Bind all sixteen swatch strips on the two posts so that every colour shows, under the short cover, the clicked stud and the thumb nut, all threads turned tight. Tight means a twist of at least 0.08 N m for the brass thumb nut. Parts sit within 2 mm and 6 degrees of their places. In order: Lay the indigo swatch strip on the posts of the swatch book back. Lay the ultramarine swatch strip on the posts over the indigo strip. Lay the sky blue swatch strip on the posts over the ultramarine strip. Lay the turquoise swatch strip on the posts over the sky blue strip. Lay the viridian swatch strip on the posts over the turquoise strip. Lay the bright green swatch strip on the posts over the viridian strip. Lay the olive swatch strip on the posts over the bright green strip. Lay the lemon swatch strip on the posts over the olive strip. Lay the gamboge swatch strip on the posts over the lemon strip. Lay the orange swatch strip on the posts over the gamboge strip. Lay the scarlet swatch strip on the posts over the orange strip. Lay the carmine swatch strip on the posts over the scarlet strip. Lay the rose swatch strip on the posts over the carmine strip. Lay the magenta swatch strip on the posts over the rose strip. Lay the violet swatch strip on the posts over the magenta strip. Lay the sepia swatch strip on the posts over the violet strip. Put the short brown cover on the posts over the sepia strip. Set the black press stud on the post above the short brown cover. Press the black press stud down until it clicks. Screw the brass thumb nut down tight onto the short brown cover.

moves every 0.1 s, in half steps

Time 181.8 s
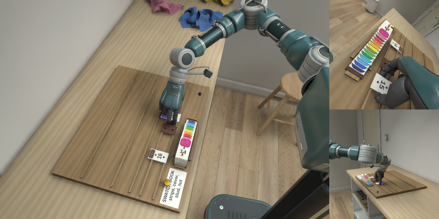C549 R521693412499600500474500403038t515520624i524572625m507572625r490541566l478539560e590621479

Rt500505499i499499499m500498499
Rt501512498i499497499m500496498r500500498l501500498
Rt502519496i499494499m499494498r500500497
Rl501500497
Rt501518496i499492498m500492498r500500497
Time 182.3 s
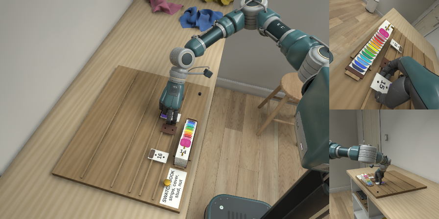C549 R521694413500600500474500403035t515521624i524572625m506572625r490540563l479539557e590621479

R502492496i499491498r500500497l501500498
R502480496500504500500l500500498
R502458490501516502500r500500497l500500498
R505446483501530502500
R506448467500544500500r500501497l500501498
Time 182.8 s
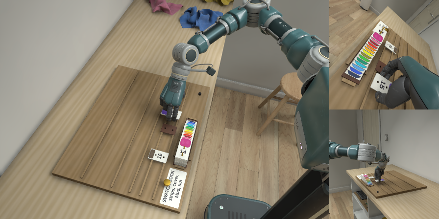C549 R522687411499600501464500407035t515521624i524571625m507572625r490540559l479539554e592618480

R508462452500554500500
R508474444500558500500
R510480440500556500500r500501498l500501498
R511482437500556500500e471502490
R511482437500558500500
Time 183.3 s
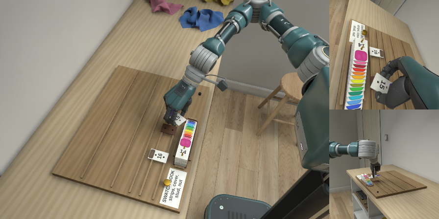C549 R524680398500600501425500434035t515521624i524571625m507572625r490542556l478541551e589614479

R509482436498562501500r499501499
R509480436498562501500
R508480434498562501500
R508482434500562500500
R510488433500564500500e395498413
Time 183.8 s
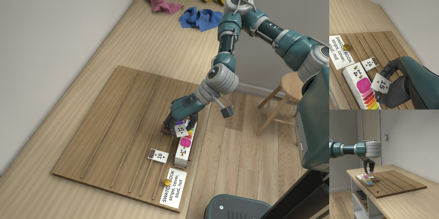C549 R525676384499600500403499476035t515521624i524571625m507572625r490542556l478541551e569616467

R510492433501564502500e395492397
R509502438501556502500e410494390
R510514446502546499500e430510405
R508518462502532499500e456516433
R506518482500516500500e479512465
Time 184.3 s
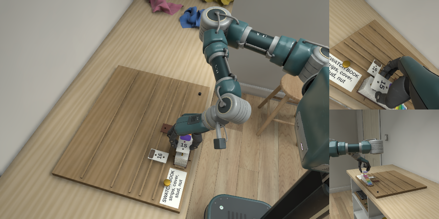C549 R527677368499600500403499525035t515521624i524571625m507572625r490542556l478541551e548617443

R503512495e496508495
R502504499
hold
hold
hold
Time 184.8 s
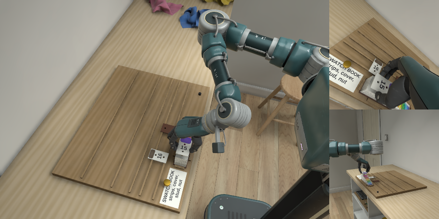C549 R527678367499600500404499527035t515521624i524571625m507572625r490542556l478541551e548618442

R502502499
R503504497
R503508497
R503510497
R502512499
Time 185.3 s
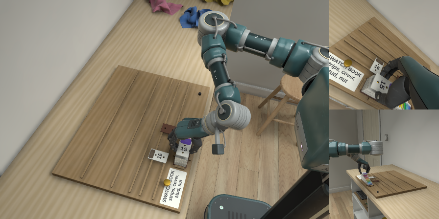C549 R528680367499600500404499527035t515521624i524571625m507572625r490542556l478541551e548619442

R500512497
R500512497
R502510496
R503508497
hold
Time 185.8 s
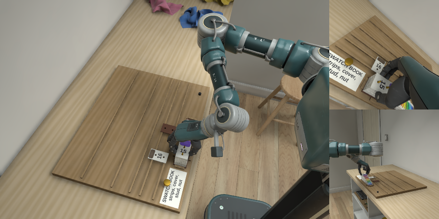C549 R527683367499600500404499527035t515521624i524571625m507572625r490542556l478541551e548621442

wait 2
Rt501509499i500496500m499495499
Rt500499500i500499500m500499500
R502502499i500501500m500501500
Rt500499500i500502500m500502500
Rt500499500i500503500m500503500
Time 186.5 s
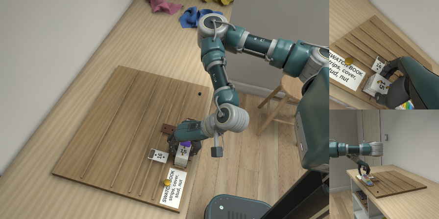C549 R528683367499600500404499527039t515519624i524572625m507573625r490542556l478541551e548622442

R502496496
R502488496
R500478497500496500500m500501500r500500503l500500503
R499470498500484500500r500499503l500499503
R496466498500470500500r500498507l501498506
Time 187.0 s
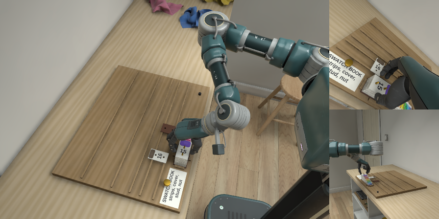C549 R527679367499600500403499523042t515518624i524575625m507575625r490542558l478541553e548619443

R487470500500454500500r500499504e530466543
R477476501500444500500i500501500l500500503e538468556
R469486500500440500500r500500502l500500502
R464494501500438500500
R464504501500438500500r500500502
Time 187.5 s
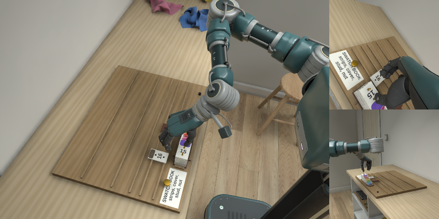C549 R521675368500600501403500476043t515518624i524576625m507576625r490541564l478539558e557613455

R464506501498440501500r500500502l501500501
R469514500498440501500
R472520500500438500500e514496514
R477528501500438500500e507494505
R482530500498438501500
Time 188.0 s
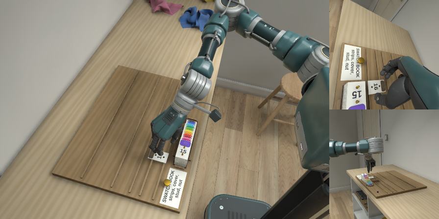C549 R513679368500600501429500429043t515518624i524576625m507576625r490541565l479539559e561612460

R486532499498438501500
R487532500500440500500
R492536499500448500500
R495534497500458500500
R500528497500474500500
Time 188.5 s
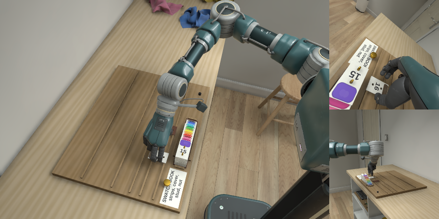C549 R510687369500600500469500405043t515518624i524576625m507576625r490541565l479539559e559619458

R502518499
R504510499
R503504497501500502500
hold
hold
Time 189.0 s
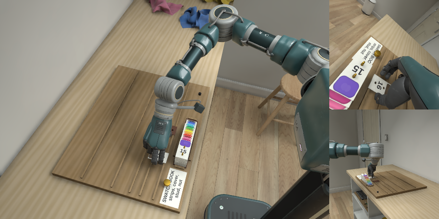C549 R510690369499600500474500403043t515518624i524576625m507576625r490541565l479539559e559621457

R500508497
R500518497
R502520499
R502516499e500502500
R502508499
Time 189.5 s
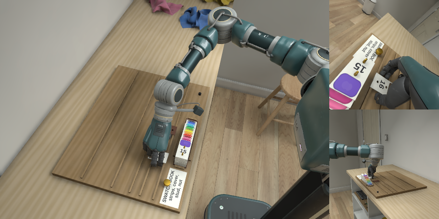C549 R510694369499600500474500403043t515518624i524576625m507576625r490541565l479539559e558623457

hold
hold
Rt500503500i500497500m500497500
Rt500505500i500495500m500495500
hold
Rt500505500i500495500m500495500
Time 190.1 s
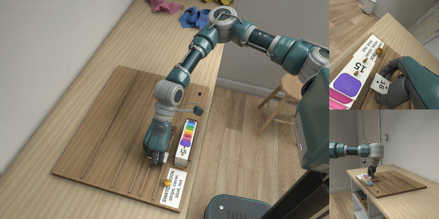C549 R509693369499600500474500403038t515519625i524572625m507572625r490541565l479539559e558622457

Rt500502500i500499500m500499500
Rt501508499i499497500m500497499r500500499l500500499
Rt501515497i499494499m499494498r500500497l500500497
Rt502519495i499492498m499492497
R502502499t501518496r500500497
R502494499t501518496i499490498m500491497r500500497l501501498
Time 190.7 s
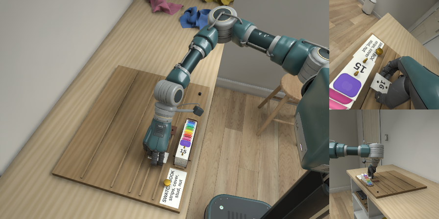C549 R509694368499600500474500403035t515521624i524571625m506571625r490541562l479539556e558622456

R502482499500504500500l501501498
R502468499500516500500r500500497l501501498
R503462497500530500500l500500498
R503458497501546502500i499491498r500501497l500500498
R503460497501556502500
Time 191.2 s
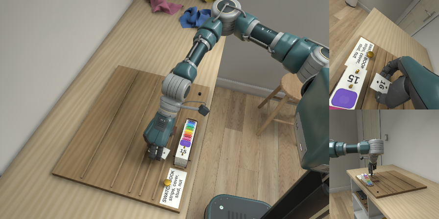C549 R509685369499600500451500413035t515521624i524571625m506571625r490541558l479540553e560615458

R505460496500560500500r500501498l500501498
R509462495500562500500
R515462496500562500500
R520466496500562500500r500501499l500501499
R529474494500562500500
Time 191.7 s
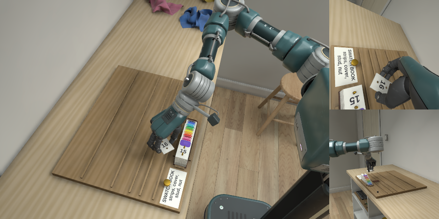C549 R513676369499600500413499450035t515521624i524571625m506571625r490542556l478542551e560611458

R535482495500562500500
R539488494500562500500e474498472
R539494494500562500500e468496461
R540498495500562500500e465500451
R540504495502560499500e464508449
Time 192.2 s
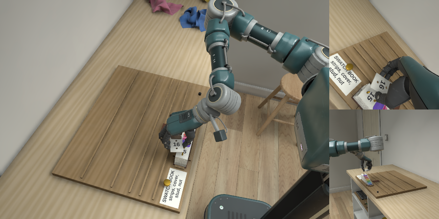C549 R521674368499600500400499497035t515521624i524571625m506571625r490542556l478542551e553611450

R537510495502552499500e466512453
R533518496502542499500
R522520498502524499500
R510516497502510499500
R503510497
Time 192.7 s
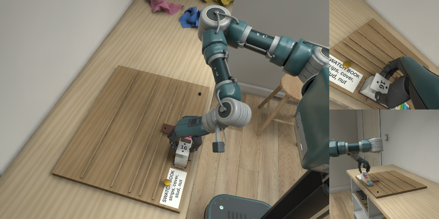C549 R527678367499600501404499527035t515521624i524571625m506571625r490542556l478542551e548614442

hold
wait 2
R502500499
R502504499500498500500
R503508497
R503510497
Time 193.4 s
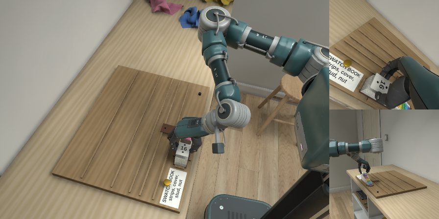C549 R527679368499600501403499526035t515521624i524571625m506571625r490542556l478542551e548615442

R503512497
R500512497
R500510497
R502506499
hold
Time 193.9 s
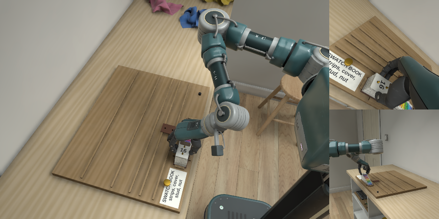C549 R527682368499600501403499526035t515521624i524571625m506571625r490542556l478542551e547617442

hold
hold
R502500496t500513498i499493499m500494499
R502502496t500504500i500498500m500498500
Rt500499500i500501500m500501500
R502502499i500502500
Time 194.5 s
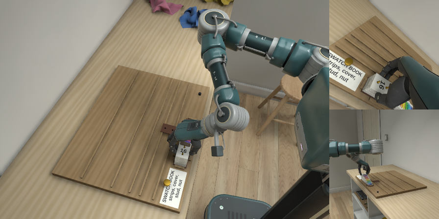C549 R527682367499600501403499526038t514519625i524572626m506572626r490542556l478542551e547617441

Rt500499500i500502500m500502500
R503498497t500498500i500502500m500503500
R503488497500498500500i500502500
R502478499498494501500i500502500r500499502l500499501
R498466507498484501500t501500500r500497503l500500503
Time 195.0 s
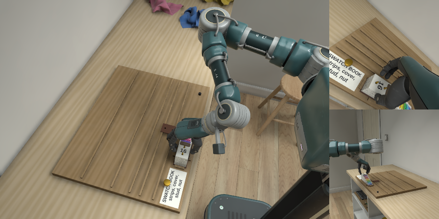C549 R527680368499600500403499523043t514517624i524575626m506575625r490542557l478542551e548616442

R495460517500470500500r500498506l500499504e533460550
R491470533500452500500l501498506
R487486544500436500500r500500503
R485500551500428500500r500500502l500499502
R484508550500426500500r500500502l500500502
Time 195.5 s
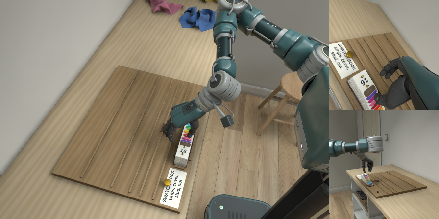C549 R524675378499600500403499474043t515518624i524576626m506575625r490540563l478540558e564610462

R484518547500426500500r500500502e584496568
R484522544500426500500r500500502
R485522541500432500500r500500502e549482532
R488520539500438500500l501499501e532482517
R488518536498442501500e518490509
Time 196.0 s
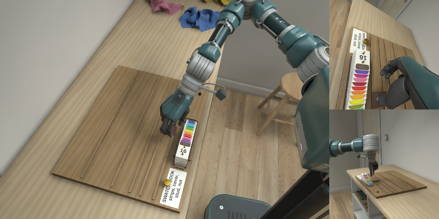C549 R521680389500600501434500424043t515518624i524576626m506575625r490540566l479539560e578607473

R488520533498444501500e514522511
R488522533500446500500e508550509
R491532530500450500500e501560504
R492536525501456502500
R497534515501472502500
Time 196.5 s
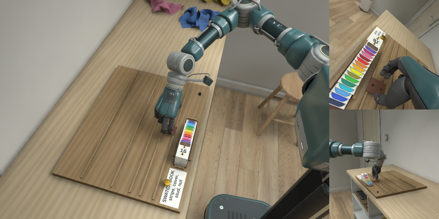C549 R517688397499600500471500404043t515518624i524576626m506575625r490540566l479539560e580616474

R501522504500486500500
R503508497
hold
R500500497501500502500
hold
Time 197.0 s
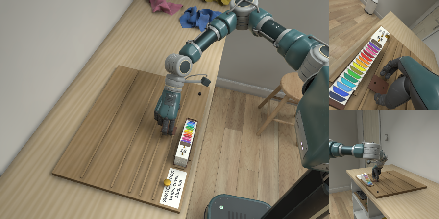C549 R517690398499600500474500403043t515518624i524576626m506575625r490540566l479539560e579619474

R502500499
R503508497
R503516497
R500520497
R500516497
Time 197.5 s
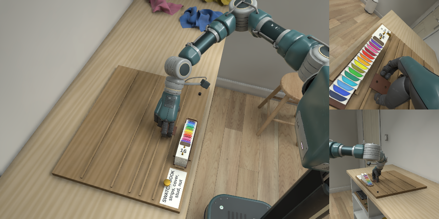C549 R517693398499600500474500403043t515518624i524576626m506575625r490540566l479539560e579620473

R503510497
hold
hold
Rt500505500i500495500m500495500
Ri500494500
Rt500505500m500495500
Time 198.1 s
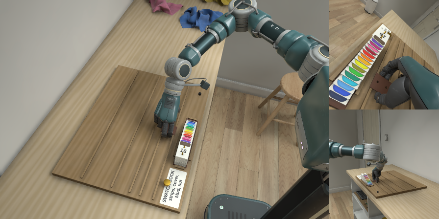C549 R517693397499600500474500403038t515519625i524572626m506572626r490540566l479539560e579620473

Rt500500499i500493500m500500499
Rt500506499i500497499m500497499l500500499
Rt501514497i499494498m500494498r500501498l500500498
Rt502520496i499492498m499491498r500500497l501500497
Ri499491498
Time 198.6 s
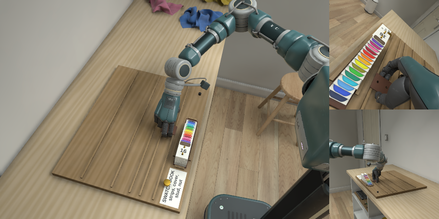C549 R517694397499600500474500403035t515521624i524571625m506571625r490540564l479539558e579620473

R502498499r500500497l501500497
R502490499t501517496r500500497
R503476497500508500500l500500497
R503460495500520500500r500500497
R504454489500536500500e518464509
